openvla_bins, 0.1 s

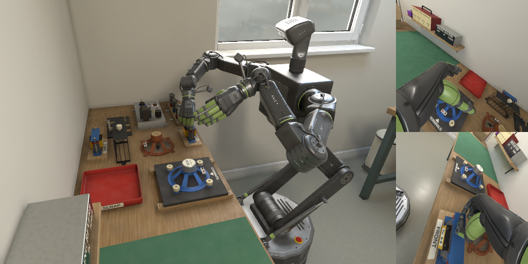R -33 -17 1277, -1 87 50, 0 50 -87, 7, tips 18 32 106, 18 63 108, 7 44 73, -10 40 66, -21 39 59. L 16 -81 914, -78 32 53, 36 -46 81, 96, tips 15 12 123, 21 -106 124, 4 -106 125, -13 -107 122, -28 -104 102. Base. Camera 698, 2 -87 -49

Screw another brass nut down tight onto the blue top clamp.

129 129 128 129 94 109 19 128 128 128 128 128 128 127 128 129 128 128 128 128 128 128 128 128 128 128 128 128 255 128 128 128 128 128 128 128 128 128 128 128 128 128 128 128 128 128 128
